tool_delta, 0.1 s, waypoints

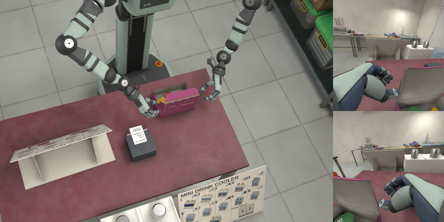R 140 1728 854, 78 60 17, 19 3 -98, 24, tips 12 21 105, 18 57 105, 4 58 106, -11 58 102. L 368 1729 935, -70 61 -38, -49 -3 87, 24, tips 13 -21 105, 17 -58 105, 4 -58 105, -10 -57 102. Base. Camera 1876, 10 90 44, 99 -11 0

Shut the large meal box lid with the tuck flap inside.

R502500501509499494501t500499500i500500500 L501500501491500506500t500500500 B500500500
